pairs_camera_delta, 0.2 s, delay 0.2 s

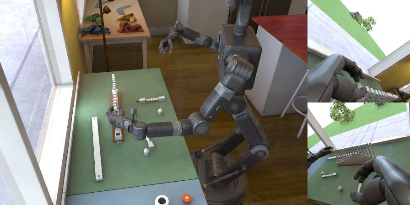R 92 -332 1826, 13 91 -39, -99 9 -12, 24, tips 15 27 124, 24 66 125, 6 66 125, -10 40 66, -22 39 59. L -203 34 1459, -17 -53 83, 99 -12 12, 17, tips 15 -30 124, 24 -61 126, 6 -62 126, -10 -41 63, -21 -39 57. Base. Camera 1893, 0 -80 -59

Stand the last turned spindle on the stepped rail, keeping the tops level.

R: rotation rx=+0.1 ry=+0.0 rz=+0.0 grip=+1 thumb thumb_x=+1 thumb_y=-1 thumb_z=+0 index index_x=+0 index_y=+0 index_z=+0 middle middle_x=+0 middle_y=+0 middle_z=+0 ring ring_x=+0 ring_y=+0 ring_z=+0 little little_x=+0 little_y=+0 little_z=-1 | L: position x=+6 y=-13 z=-5 grip=-17 thumb thumb_x=+0 thumb_y=-9 thumb_z=+0 index index_x=+0 index_y=+10 index_z=-1 middle middle_x=+0 middle_y=+10 middle_z=-1 ring ring_x=+0 ring_y=+0 ring_z=+3 little little_x=+0 little_y=+0 little_z=+3 | base forward=+0 left=+0 turn_left=+0.0
